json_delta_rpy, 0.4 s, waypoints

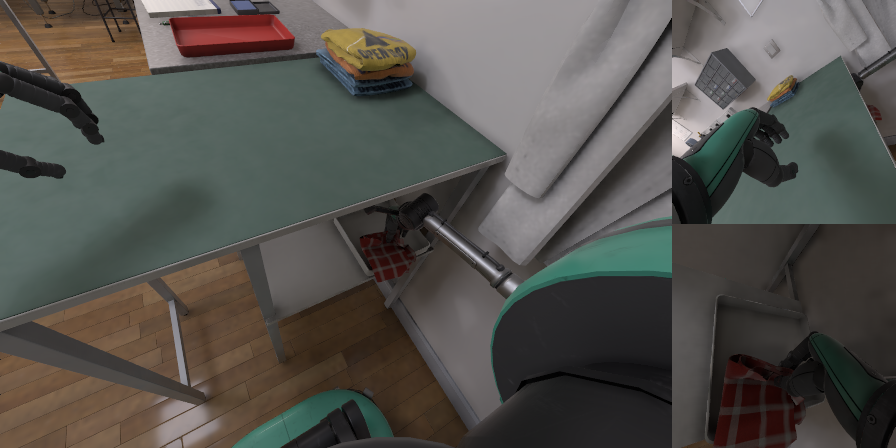R 462 -433 602, -10 6 -99, 82 -56 -12, 1, tips 14 36 126, 20 52 126, 4 53 126, -12 47 121, -27 49 110. L 514 95 1003, 16 -41 -90, -32 84 -44, 40, tips 15 -19 124, 21 -74 125, 4 -74 125, -13 -75 121, -28 -76 110. Base. Head -28 42. Camera 158 -39 1222, 51 -35 -79, -46 -88 9

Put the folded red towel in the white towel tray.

{"right": {"position": {"x": 42.8, "y": -20.6, "z": -14.2}, "rotation": {"roll": 1.6, "pitch": 1.8, "yaw": 3.1}, "grip": 0.00, "thumb": {"thumb_x": 4.9, "thumb_y": 34.3, "thumb_z": -15.1}, "index": {"index_x": -0.3, "index_y": -18.3, "index_z": -7.7}, "middle": {"middle_x": 0.4, "middle_y": -9.4, "middle_z": -4.5}, "ring": {"ring_x": 0.3, "ring_y": -1.6, "ring_z": -0.8}, "little": {"little_x": 0.1, "little_y": 0.0, "little_z": 0.0}}, "left": {"position": {"x": 0.3, "y": 0.1, "z": -0.2}, "thumb": {"thumb_x": 0.1, "thumb_y": 0.1, "thumb_z": 0.0}, "index": {"index_x": 0.0, "index_y": -0.1, "index_z": 0.0}, "middle": {"middle_x": 0.0, "middle_y": -0.1, "middle_z": 0.0}, "ring": {"ring_x": 0.0, "ring_y": -0.1, "ring_z": 0.0}, "little": {"little_x": 0.0, "little_y": -0.2, "little_z": 0.0}}, "base": {"forward": 0.1, "left": 0.0, "turn_left": 0.0}}
